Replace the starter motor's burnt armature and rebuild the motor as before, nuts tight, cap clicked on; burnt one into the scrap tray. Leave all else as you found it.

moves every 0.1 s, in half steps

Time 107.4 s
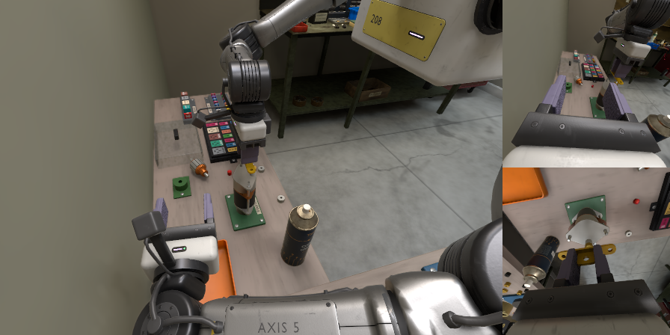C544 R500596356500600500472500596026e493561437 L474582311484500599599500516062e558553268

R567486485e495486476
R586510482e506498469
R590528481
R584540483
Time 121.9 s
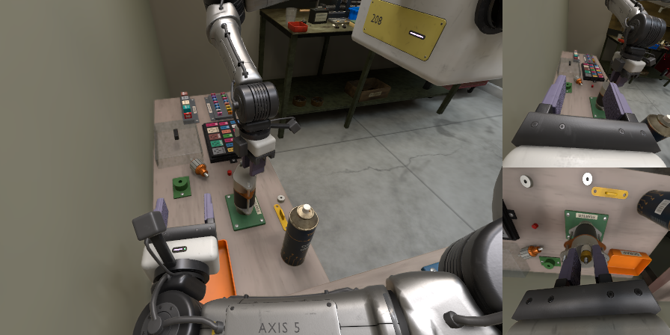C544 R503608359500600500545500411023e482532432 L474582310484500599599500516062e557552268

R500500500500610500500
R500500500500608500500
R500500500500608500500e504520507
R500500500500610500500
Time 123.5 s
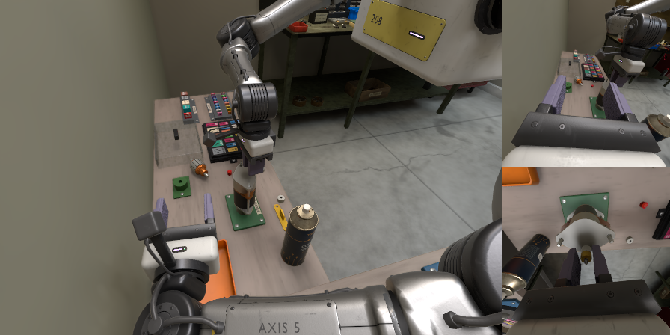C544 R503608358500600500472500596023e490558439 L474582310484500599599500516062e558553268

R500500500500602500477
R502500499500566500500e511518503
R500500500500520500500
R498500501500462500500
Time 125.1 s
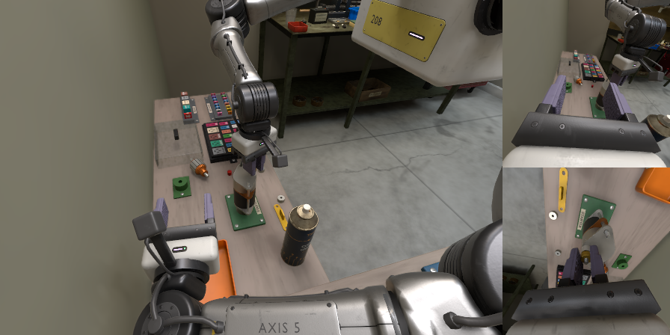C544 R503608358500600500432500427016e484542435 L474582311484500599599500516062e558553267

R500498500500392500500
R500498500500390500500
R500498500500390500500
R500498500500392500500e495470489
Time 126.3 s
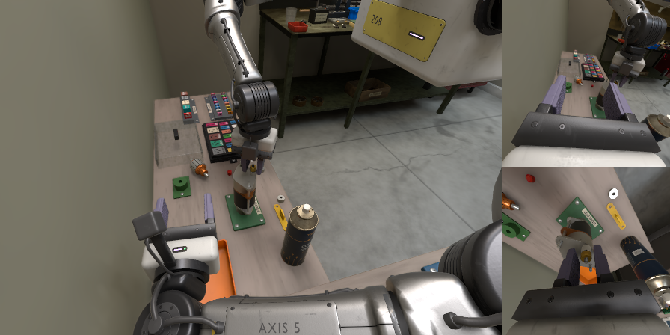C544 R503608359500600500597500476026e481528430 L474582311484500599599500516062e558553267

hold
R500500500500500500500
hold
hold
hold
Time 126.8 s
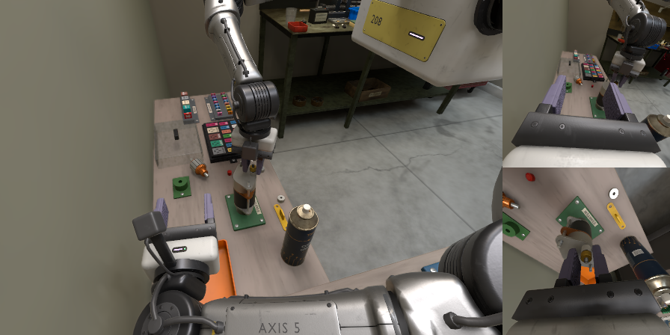C544 R503608359500600500597500476023e481528430 L474582310484500599599500516062e558553267

R500500500500546500500
R500502500500592500500
R500502500500608500500e502518508
R500500500500610500500
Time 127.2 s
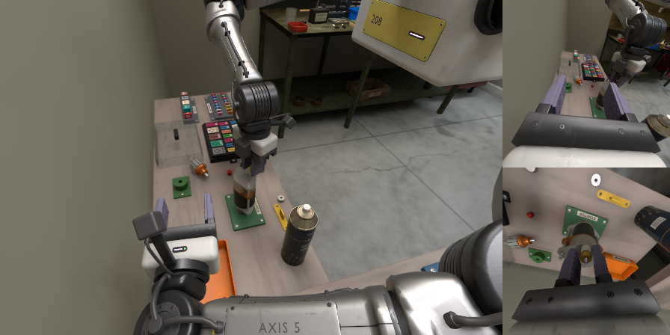C544 R503608358500600500562500422023e481531431 L474582311484500599599500516062e558553268

R500500500500608500500
R500502500500608500500
R500500500500608500500e503520510
R500500500499610498500
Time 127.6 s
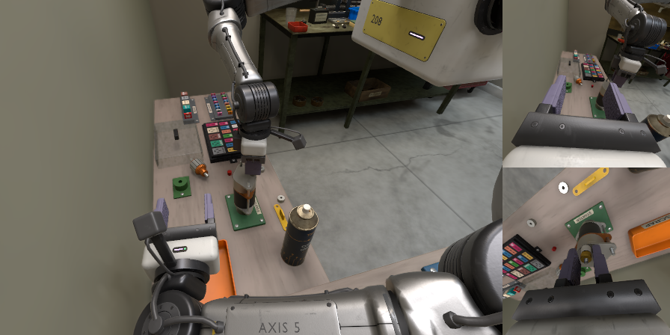C544 R503608358500600500485500401023e482536433 L474583311484500599599500516062e558553268

R500500500500610500500
R500500500500608500500
R500500500500608500500e507524509
R500502500500608500500
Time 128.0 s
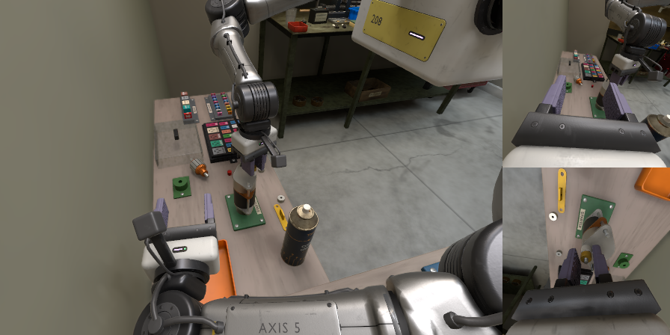C544 R503608358500600500417500445023e484542435 L474582310484500599599500516062e558553268

R500500500500608500500
R500500500500610500500
R502500499500608500500e508526508
R500500500500608500500
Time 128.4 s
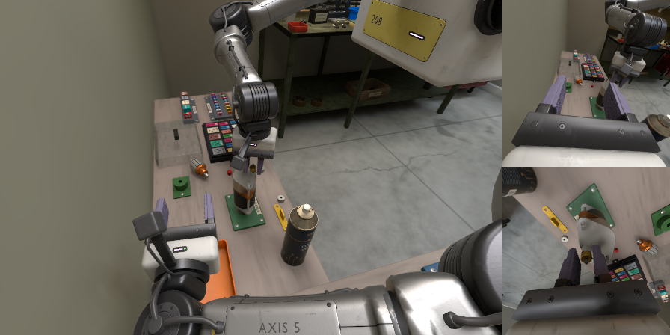C544 R503608358500600500403500524023e486548437 L474583311484500599599500516062e558553268

R500500500500610500500
R500500500500610500500
R500500500500608500500e514530506
R500500500500608500500
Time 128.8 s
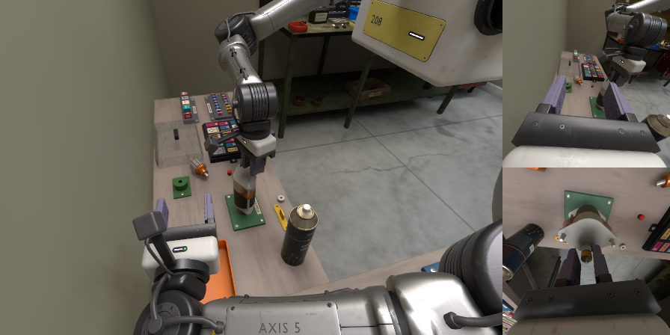C544 R503608358500600500453500588023e489556439 L474582310484500599599500516062e558553267

R500500500500608500500
R500502500500600500477
R500502500500568500500e511518503
R500500500498522501500
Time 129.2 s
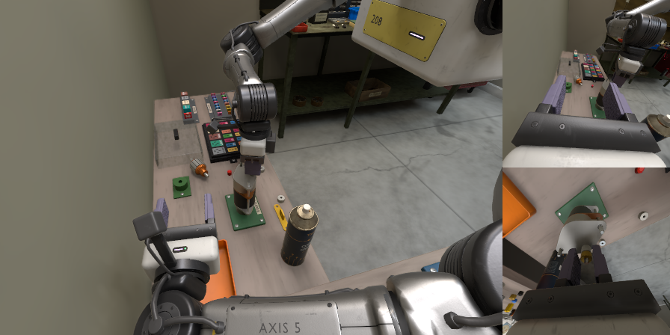C544 R503608358500600500511500599018e493562439 L474582310484500599599500516062e558553268

R498498501501462502500
R500500500500414500500
R500500500500394500500
R500500500500390500500e479462493
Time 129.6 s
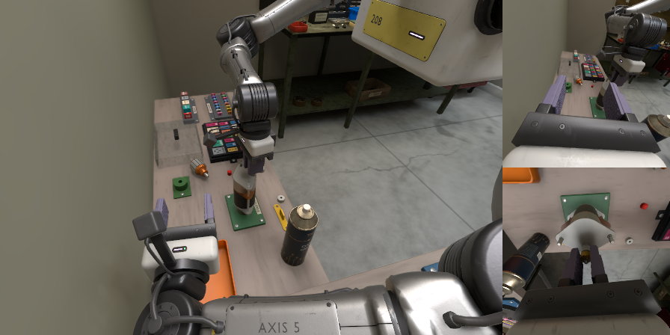C544 R503608358500600500450500587016e490557439 L474583311484500599599500516062e558553268

R500500500500390500500
R500500500500392500500
R500500500500392500500
R500500500500390500500e486464494
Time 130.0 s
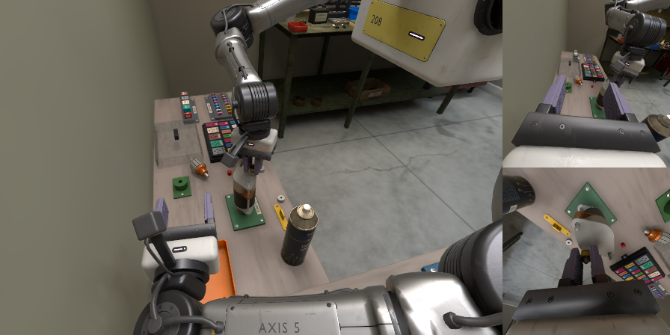C544 R503608358500600500402500522016e486550438 L474582311484500599599500516062e558553267

R500500500501390502500
R500498500500392500500
R500498500500392500500
R500498500500390500500e491468490
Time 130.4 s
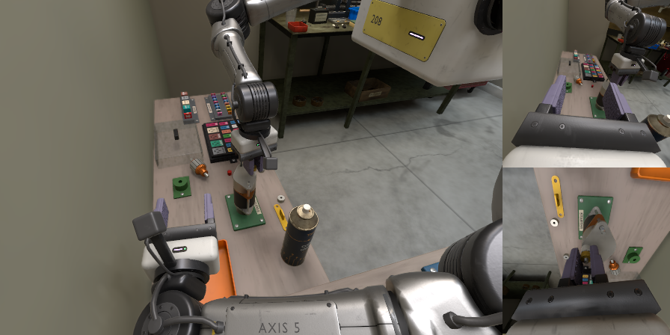C544 R503608359500600500418500443016e484543436 L474582311484500599599500516062e558553268

R500498500500390500500
R502498499500392500500
R502498499498390501500
R500498500500390500500e493468490
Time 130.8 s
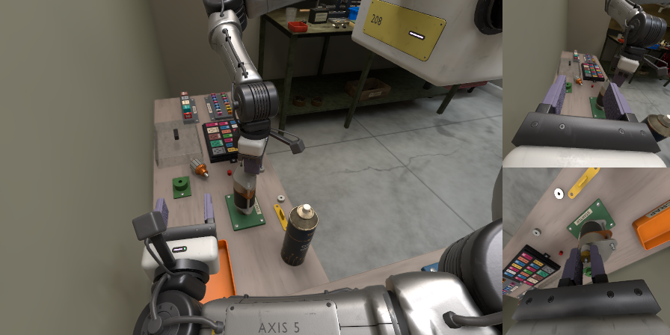C544 R503608359500600500487500401016e483537434 L474583311484500599599500516062e557553268

R500498500500392500500
R500498500500392500500
R500498500500390500500
R500498500500392500500
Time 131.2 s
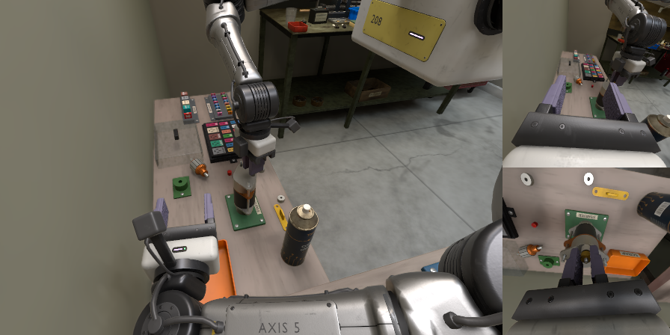C544 R503608358500600500565500424016e482532432 L474582311484500599599500516062e558553268

R500498500500392500500e497474490
R500498500500398500510
R500498500500434500507
R500498500500480500500
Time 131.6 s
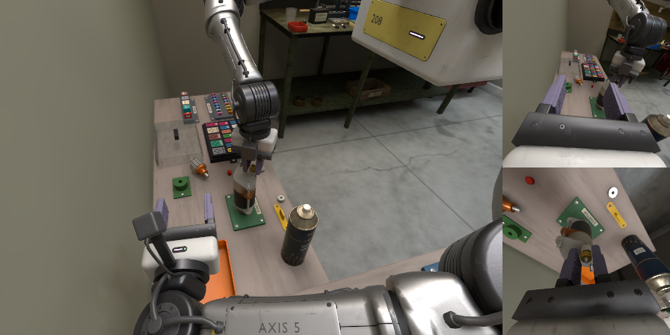C544 R503608358500600500596500473025e481528430 L474582310484500599599500516062e557553268

R500500500500538500500
R500500500500584500500
R500500500500606500500e501518510
R500500500500610500500
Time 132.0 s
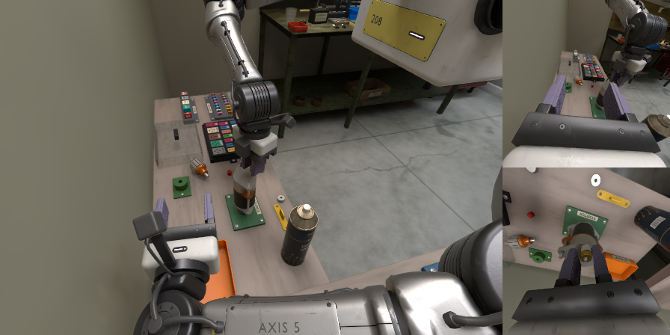C544 R503608358500600500562500422023e481531431 L474583311484500599599500516062e557553268

R500500500500608500500
R500500500500608500500
R500502500500608500500e503520510
R500502500500610500500
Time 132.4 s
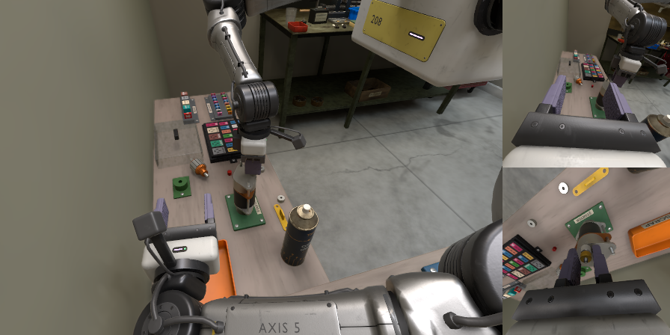C544 R503608358500600500484500401023e482536433 L474583311484500599599500516062e558553267

R500500500500608500500
R500500500500608500500
R501500502500608500500
R500500500500608500500e507522509
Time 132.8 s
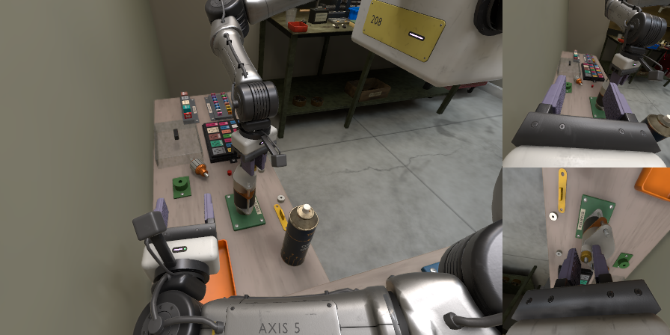C544 R503608359500600500417500444023e484542436 L474582310484500599599500516062e558553267

R500500500500610500500
R500500500500610500500
R500502500500608500500
R500500500500608500500e510528506
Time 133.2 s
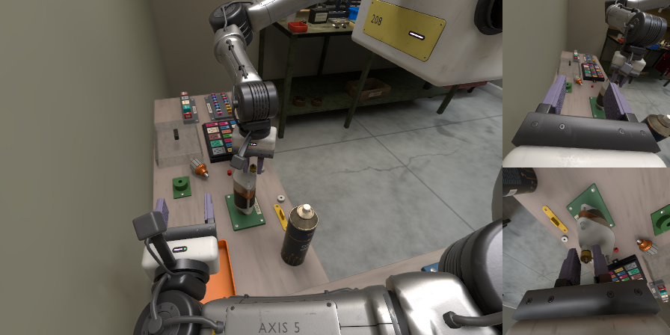C544 R503608359500600500403500524023e486548437 L474583311484500599599500516062e558553268

R500500500500610500500
R500500500500608500500
R500500500500608500500
R500500500500608500500e516530506
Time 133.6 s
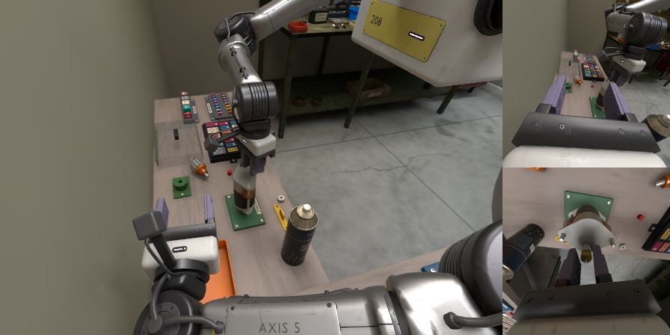C544 R503608358500600500452500588023e489555439 L474582310484500599599500516062e558553267

R500502500500608500500
R500502500500602500477
R502500499500566500500
R500500500500528500500
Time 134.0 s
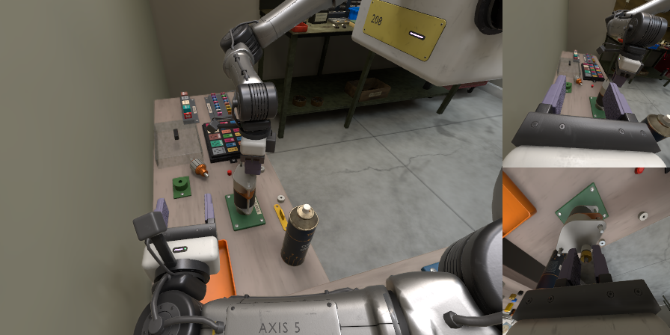C544 R503608358500600500511500599018e493562440 L474583311484500599599500516062e557553268

R498500501500508500500
hold
R500500500
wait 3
R500500500500454500500e487480499
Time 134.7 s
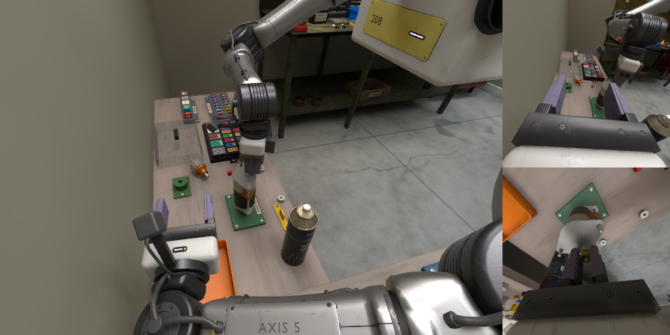C544 R503608358500600500508500600016e493562440 L474583311484500599599500516062e557553268

R498500501500408500500
R498500501500394500500
R500500500500394500500e480462495
R500500500500392500500
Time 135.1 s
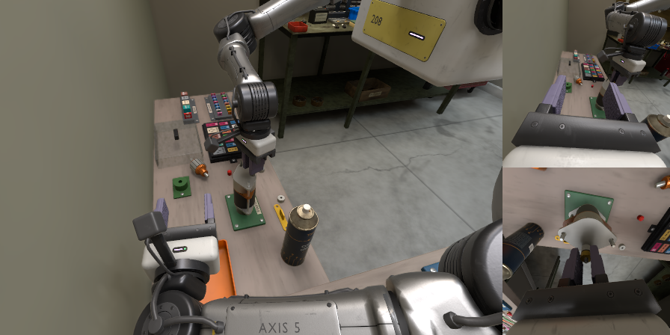C544 R503608358500600500434500575016e488554439 L474583311484500599599500516062e558553268

R500500500500390500500
R500500500500392500500
R500500500500392500500e487466491
R500500500500392500500
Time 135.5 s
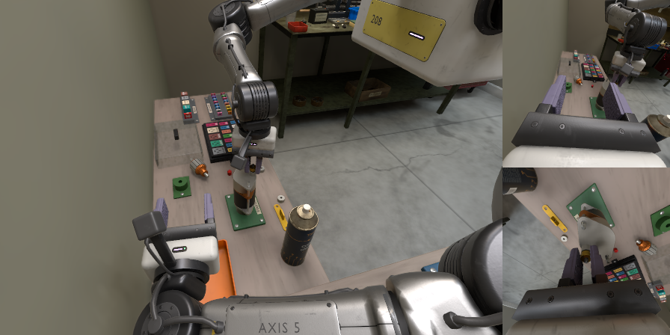C544 R503608359500600500400500502016e485547437 L474582310484500599599500516062e558553268

R500500500500392500500
R500500500500392500500
R500500500500392500500e491470490
R500500500500392500500
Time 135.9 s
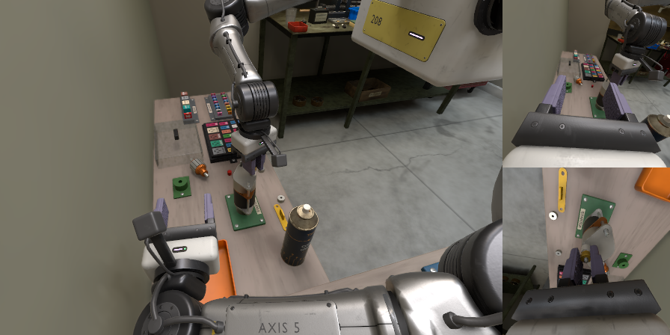C544 R502608359500600500431500428016e483541435 L474583311484500599599500516062e558553268

R500500500500392500500
R502500499500392500500
R502500499500392500500e495472489
R500500500500392500500
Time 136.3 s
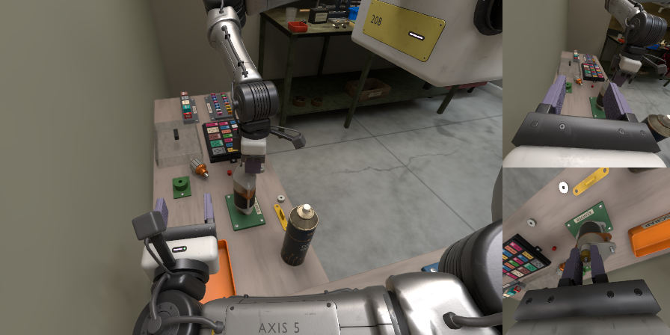C544 R503608358500600500505500400016e482535433 L474582310484500599599500516062e558553267

R500500500500392500500
R500500500500392500500
R500500500500394500500e497476490
R500500500500392500500
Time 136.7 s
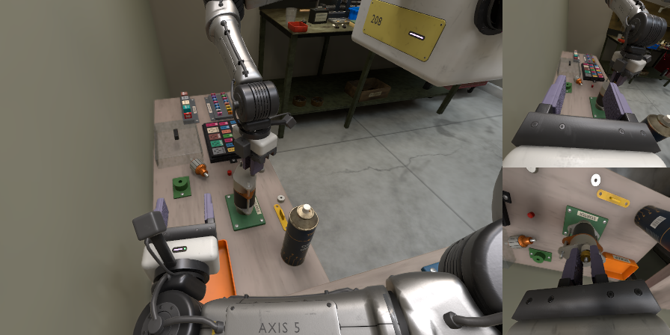C544 R503608358500600500577500436016e481530431 L474582310484500599599500516062e558553268

R500500500500400500500
R500498500500438500500
R500496500500478500500
R500496500
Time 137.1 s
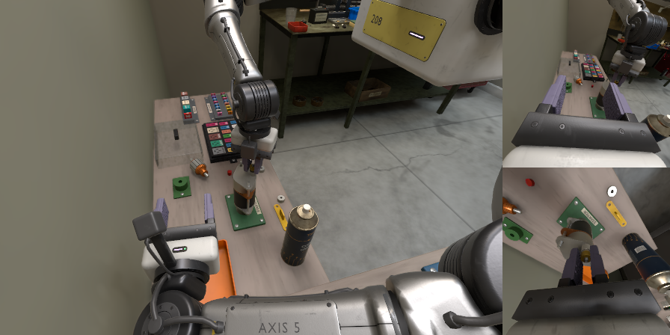C544 R503607358500600500595500469016e481528430 L474583311484500599599500516062e558553268

hold
hold
R500480500
R500460500500504500500
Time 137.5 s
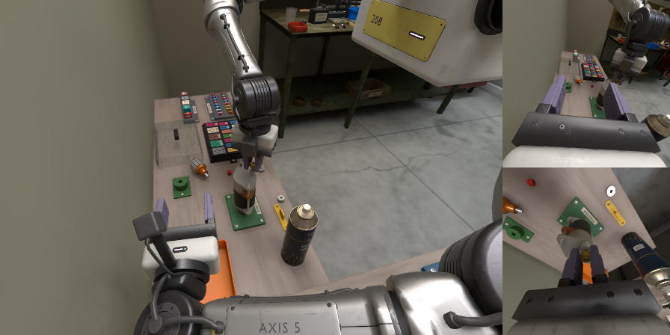C544 R503605358500600500595500469016e481527430 L474583310484500599599500516062e558553268

R489450497500512500500
R477456492500520500500e495472505
R454486486500526500500e499490498
R432520480500526500500e504514491
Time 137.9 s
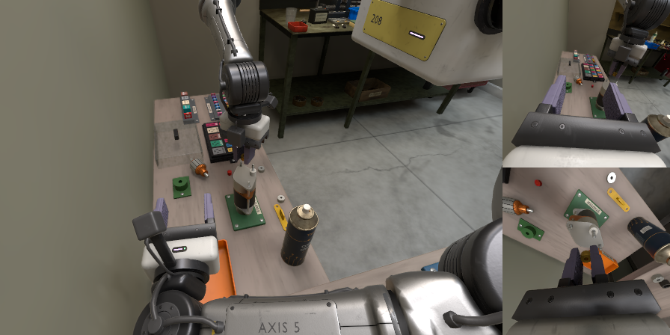C544 R495598356500600500589500454016e480522431 L474582310484500599599500516062e557553268

R420542475500526500500e508532483
R416550474500528500500e511540480
R418558473498530501500e515544471
R429570478499530502500
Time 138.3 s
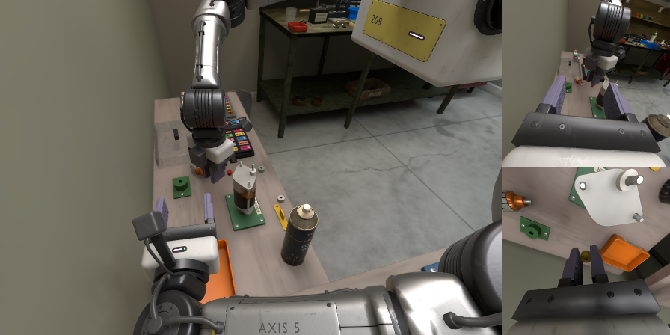C544 R479608351501600500578500438016e482530426 L474582311484500599599500516062e558553267

R457588487501530502500
R482602495501530502500
R497606497498528501500
R501606498498528501500e539566470
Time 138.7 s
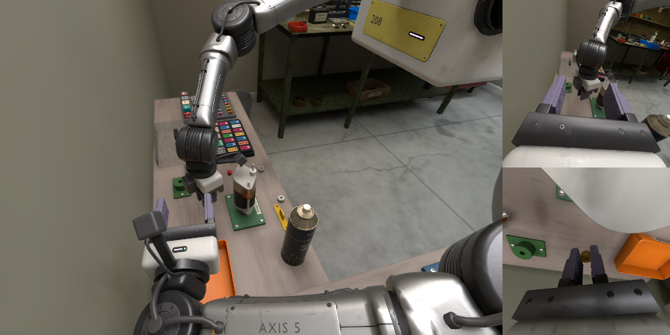C544 R473632349501600500560500420016e489545420 L474582311484500599599500516062e558553267

R502598499501526502500e543562467
R502584499501520502500e541554470
R502560499500514500500
R500534500
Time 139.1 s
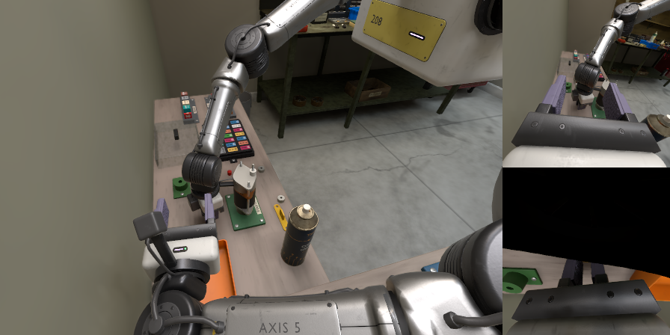C544 R473648349500600501549500413016e498556413 L474583311484500599599500516062e558553268

R500514500
hold
hold
R500502500500500500510
hold
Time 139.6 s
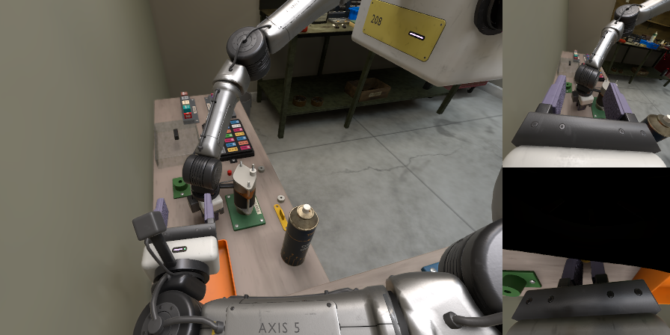C544 R473649349500600500549500413016e499558413 L474582310484500599599500516062e558553268

hold
R500500500
R500496500
R500476500500504500500
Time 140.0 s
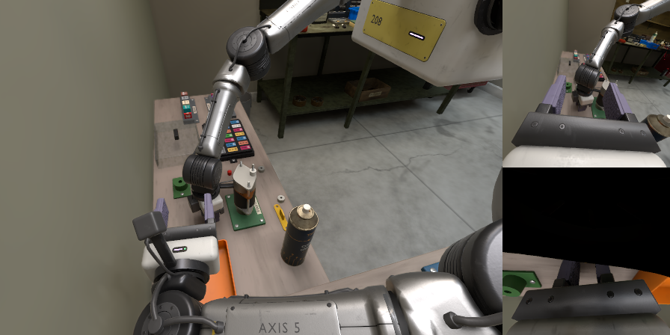C544 R473649349500600500549500413026e499558413 L474582310484500599599500516062e558553268

R500452500500508500500
R498424499500514500500
R498406501500520500500e455436531
R500396500500524500500e459430530
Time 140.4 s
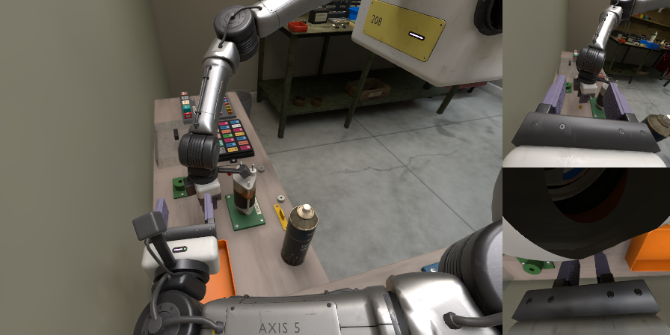C544 R473630349500600500538500407026e490547419 L474583310484500599599500516062e558553267

R502394501500524500500e464432529
R511398503500524500500e469432530
R525404508500526500500
R550418517501526498500
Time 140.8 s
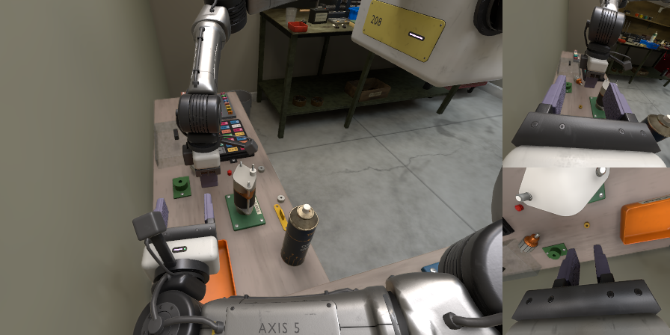C544 R476611350499600500521500402026e483533425 L474583311484500599599500516062e558553267

R571430522501526498500
R582438525499524498500
R584444526500524500500e489462522
R575456525502524499500e493466512
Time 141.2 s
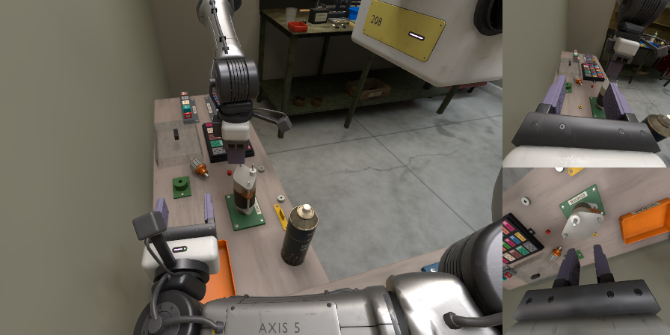C544 R495595356499600500500500400026e480524432 L474582311484500599599500516062e558553267

R564474520501522498500
R545514512499522498500
R524552506500522500500
R511574501502520499500
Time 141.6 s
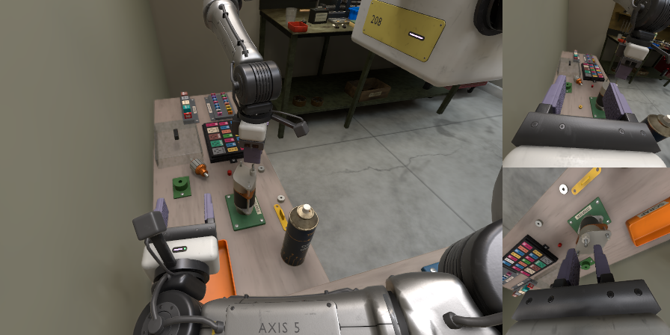C544 R503600358499600500483500401026e480525432 L474583311484500599599500516062e558553267

R502578499499518498500
R500562500
R499540502500504500500
R498518501
